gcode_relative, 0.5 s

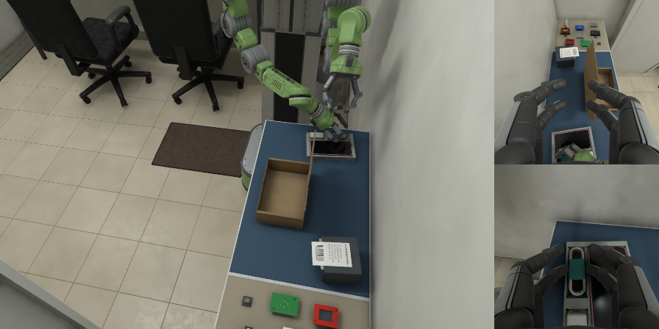R 364 285 50, -12 69 -71, 99 17 0, 35, tips 18 -26 147, 18 25 147, -18 23 146, -18 -22 146. L 547 244 341, 72 0 -69, 0 -100 1, 32, tips 19 24 147, 18 -24 147, -18 -24 147, -18 24 147. Base. Camera 1382 196 1091, -59 -18 -79, -24 97 -5

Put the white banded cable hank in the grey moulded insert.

T1 G91 G1 X-0.3 Y0.3 Z5.2 A0.0 B0.0 C0.0 S46.8
T1 M100 (thumb) 0.0 -7.4 0.0
T1 M100 (index) 0.0 8.5 0.1
T1 M100 (middle) 0.0 13.2 1.4
T1 M100 (ring) 0.0 -9.3 0.9
T2 G91 G1 X-0.3 Y-0.3 Z4.2 A0.0 B-0.2 C0.0 S32.0
